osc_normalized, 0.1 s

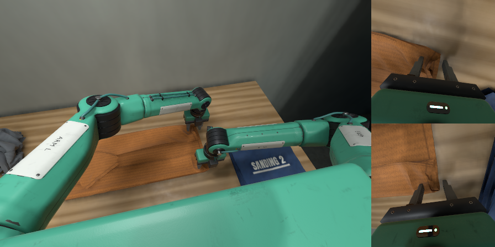R 369 -155 823, 0 9 -100, 1 -100 -9, 50. L 569 -149 821, 0 9 -100, 1 -100 -9, 50. Base. Head -12 54. Camera 127 -17 1509, 57 -12 -82, -20 -98 0

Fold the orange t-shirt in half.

[-0.001, 0.000, -0.004, 0.000, 0.000, 0.000, 0.10, 0.000, -0.003, -0.004, 0.001, 0.001, -0.007, 0.09, 0.000, 0.000, 0.000, 0.000, 0.000]
